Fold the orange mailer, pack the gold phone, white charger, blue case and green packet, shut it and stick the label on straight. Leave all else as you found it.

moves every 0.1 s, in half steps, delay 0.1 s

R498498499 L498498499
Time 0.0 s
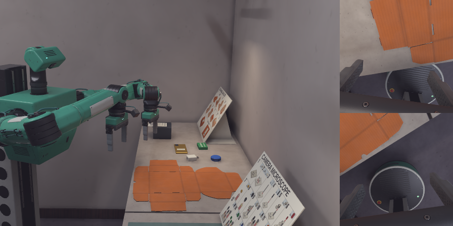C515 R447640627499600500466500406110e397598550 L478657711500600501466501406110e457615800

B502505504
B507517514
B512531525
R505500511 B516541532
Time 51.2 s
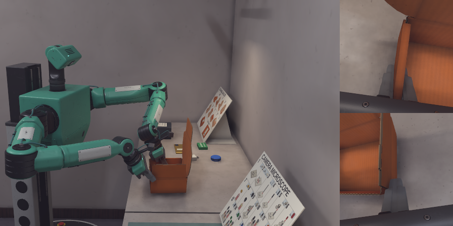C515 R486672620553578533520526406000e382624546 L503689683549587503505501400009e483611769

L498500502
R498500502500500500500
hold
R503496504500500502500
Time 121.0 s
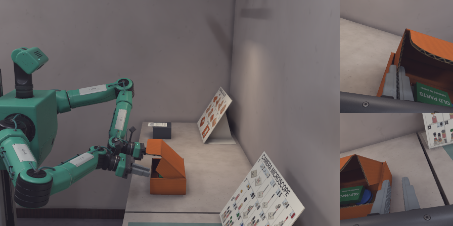C515 R481662611594532512508512401020e397637518 L492667680598518509511491401002e440605752

Re490548503
Re490550505
Re489550507
Re489546507
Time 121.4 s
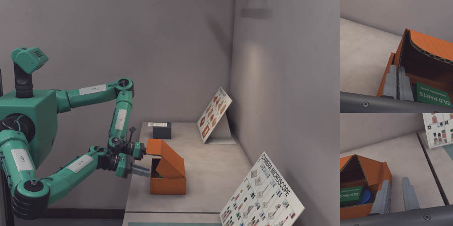C515 R481662611594532512508512401020e395648519 L492667680598518509511491401002e440605752

Re487550509
Re487554511
Re487556515
R498498502498500498500e486556517
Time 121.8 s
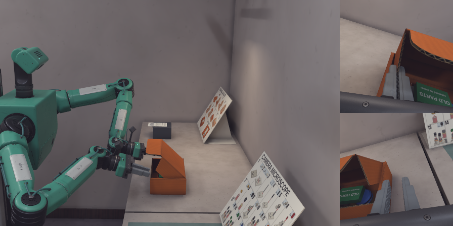C515 R481662611594532512508512401020e392659521 L492667680598518509511491401002e440605752

Re486558521
Re486560525
Re485562529
R500498500500500500540e485562531
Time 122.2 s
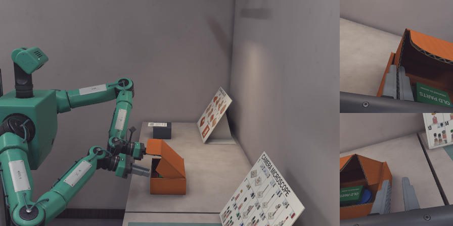C515 R481662611594532512509511401020e388671526 L492667680598518509511491401002e440605752

R519494490501488510540e492512503
R546488474504470524540e499442464
R567480472507460535540e520412460
R579476489509456539537
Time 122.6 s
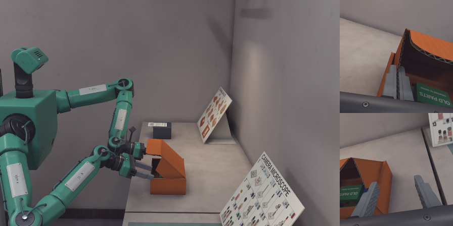C515 R488661607587543525521515403078e389665522 L492667680598518509511491401002e440605752

R586476505509454539500
R587474510508452541500
R585476515506452541500
R580478527507452539500
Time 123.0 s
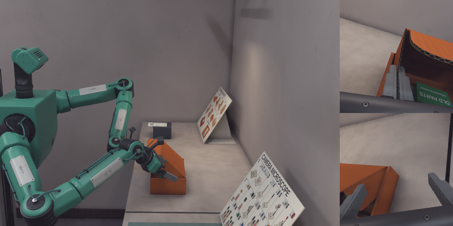C515 R507657607556563554546531417105e408655531 L492667680598518509511491401002e440605752

R566490546507456535500
R544508574506468527500
R522524594502480518500
R507534599501488510500
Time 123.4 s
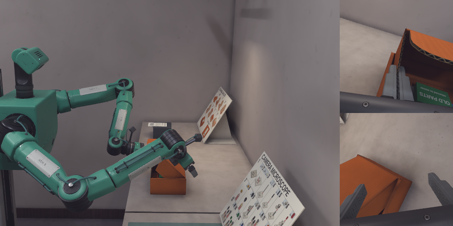C515 R520657620522569569559547434105e428651551 L492667680598518509511491401002e440605752

R500536598501492506500
R495538600501494506500
R490536587499494506500
R477534556
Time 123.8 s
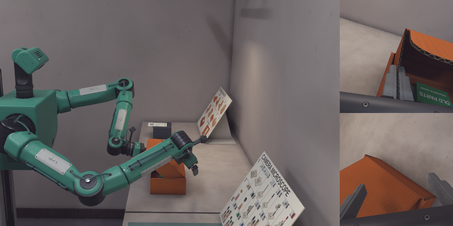C515 R520665642513569571560552439105e434655564 L492667680598518509511491401002e440605752

R472528526
R481514506502500500500
R494502501
hold
